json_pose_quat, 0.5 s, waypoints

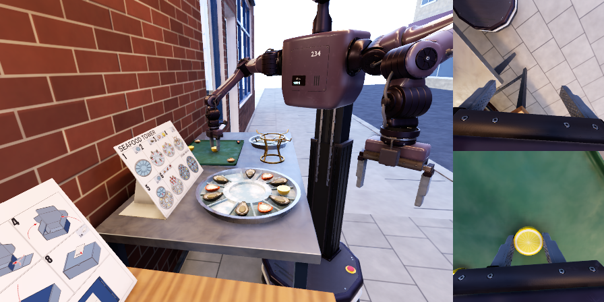R 181 -578 36, 0 0 -100, -4 100 0, 46. L 380 388 197, 0 0 -100, 0 100 0, 110. Base. Camera 974 535 482, -59 -74 -33, -77 63 -5
{"right": {"position": [0.181, -0.578, 0.036], "rotation": [0.001, -0.020, 1.000, -0.002], "gripper": 0.046}, "left": {"position": [0.380, 0.388, 0.197], "rotation": [0.001, 0.000, -1.000, 0.000], "gripper": 0.110}, "base": [0.000, 0.000, 0.000]}

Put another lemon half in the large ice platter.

{"right": {"position": [0.182, -0.574, 0.085], "rotation": [0.001, -0.022, 1.000, 0.001], "gripper": 0.043}, "left": {"position": [0.380, 0.389, 0.197], "rotation": [0.000, 0.000, -1.000, 0.001]}}
